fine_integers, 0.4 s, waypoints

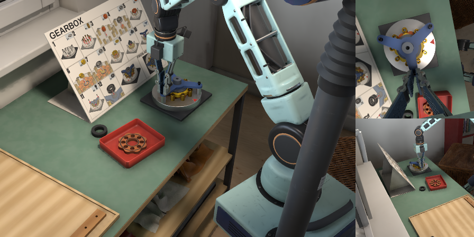R 562 -43 89, 0 0 -100, -95 -30 0, 8. Base. Camera -346 660 903, 59 -50 -63, -62 -78 4
56238,-4255,8859,-25259,18580,4,847,0,0,0

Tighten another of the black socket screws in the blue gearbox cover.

56369,-4104,8959,-14108,28010,71,0,-12,12,0
